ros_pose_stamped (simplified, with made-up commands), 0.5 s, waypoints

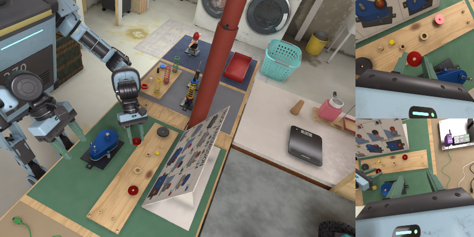R 489 -215 289, 51 4 -86, 8 -100 0, 60. L 554 36 90, 41 -34 -84, -64 -77 0, 38. Base. Camera 841 -521 884, -17 68 -71, 91 39 16
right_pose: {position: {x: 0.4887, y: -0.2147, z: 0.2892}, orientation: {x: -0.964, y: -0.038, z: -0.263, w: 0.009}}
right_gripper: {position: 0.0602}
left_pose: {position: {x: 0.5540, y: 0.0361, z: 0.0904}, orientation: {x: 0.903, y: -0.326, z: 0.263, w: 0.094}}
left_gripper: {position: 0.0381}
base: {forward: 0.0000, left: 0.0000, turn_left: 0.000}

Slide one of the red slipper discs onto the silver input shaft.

right_pose: {position: {x: 0.4887, y: -0.2147, z: 0.2888}, orientation: {x: -0.964, y: -0.038, z: -0.263, w: 0.009}}
left_pose: {position: {x: 0.4543, y: -0.0525, z: 0.1225}, orientation: {x: 0.902, y: -0.328, z: 0.262, w: 0.098}}
left_gripper: {position: 0.0278}
base: {forward: 0.0001, left: -0.0002, turn_left: 0.000}
